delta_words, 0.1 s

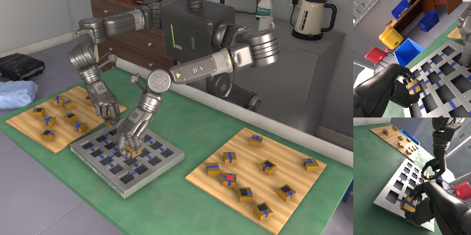R -227 629 911, 0 100 1, 65 0 -76, 31, tips 15 23 125, 24 69 125, 7 69 125, -10 43 56, -22 42 51. L -132 627 751, 0 100 1, 73 -1 69, 30, tips 16 -23 124, 24 -69 125, 6 -69 125, -10 -43 56, -22 -42 51. Base. Camera 704, 0 57 82, 100 0 0

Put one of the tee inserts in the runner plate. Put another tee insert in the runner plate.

R right 8 down 5 near 10 ccw 4 close 15t501518496i499492498m499491497r500500500l501499501 L left 13 down 6 near 2 ccw 1 close 15t502475493i499511497m500512496r500500500l500500500 B500500500
